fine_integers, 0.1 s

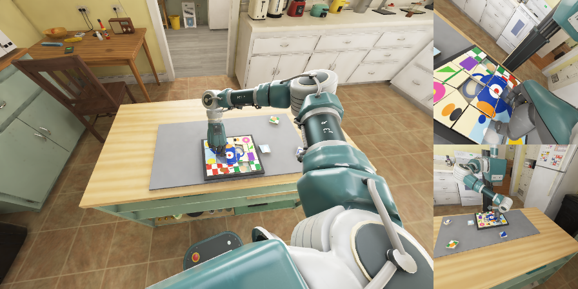R 463 -164 34, 0 1 -100, -98 20 0, 25, tips 15 20 125, 15 74 125, 6 45 63, -10 42 56, -22 41 51. Base. Camera 123 -28 580, 55 -19 -81, -33 -94 0
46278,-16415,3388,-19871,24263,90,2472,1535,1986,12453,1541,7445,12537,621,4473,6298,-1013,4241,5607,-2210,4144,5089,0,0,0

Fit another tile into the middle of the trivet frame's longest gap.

46295,-16427,3356,-19877,24256,88,2908,1518,1670,12447,1516,7765,12539,621,4475,6289,-1063,4190,5669,-2178,4144,5078,14,4,-1
